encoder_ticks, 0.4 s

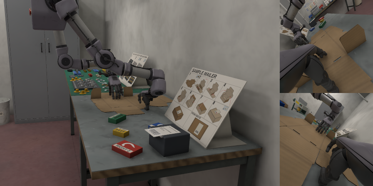R joints 30 7 48 63 -88 -103, 499 -165 11, -1 34 -94, -1 94 34, 33, tips 16 14 110, 24 80 112, 5 44 75, -11 40 66, -27 38 60. L joints 3 -7 93 32 -94 -86, 388 123 14, 0 -2 -100, -1 100 -2, 96, tips 16 13 123, 26 -106 124, 5 -107 123, -16 -107 122, -39 -101 104. Torso joints 582. Base. Camera -48 -1474 420, 36 91 -23, 93 -36 3
2385,2131,2598,2763,1042,877,33,16,14,110,24,80,112,5,44,75,-11,40,66,-27,38,60,2080,1974,3105,2410,975,1064,96,16,13,123,26,-106,124,5,-107,123,-16,-107,122,-39,-101,104,582,0,0,2048

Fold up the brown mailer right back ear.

2377,2119,2612,2756,1046,886,33,15,13,111,24,80,112,5,44,75,-11,40,67,-27,38,60,2080,1968,3090,2388,985,1062,96,15,11,123,26,-106,124,5,-106,126,-16,-106,122,-40,-102,104,580,0,0,2048
